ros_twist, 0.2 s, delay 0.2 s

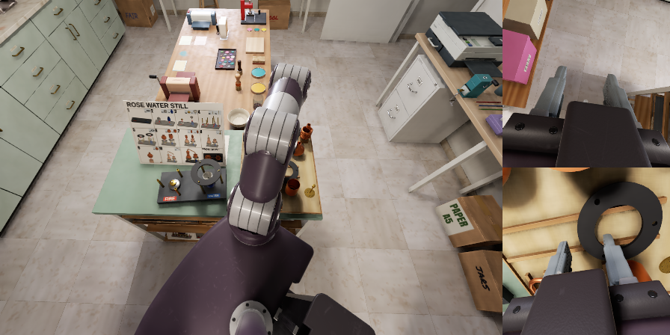R 159 -515 66, 0 0 -100, -84 -54 0, 45. L 354 393 245, 58 40 -71, 58 -82 1, 52. Base. Head -55 60. Camera -22 -56 877, 28 -41 -86, -82 -57 0

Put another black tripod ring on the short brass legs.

right_twist: {linear: {x: 0.001, y: -0.002, z: -0.065}, angular: {x: 0.00, y: 0.00, z: 0.00}}
right_gripper: {position: 0.045}
left_twist: {linear: {x: 0.000, y: -0.002, z: 0.001}, angular: {x: 0.00, y: 0.00, z: 0.00}}
left_gripper: {position: 0.052}
cmd_vel: {linear: {x: 0.000, y: 0.000}, angular: {z: 0.00}}
head: {pan: 0.00, tilt: 0.00}
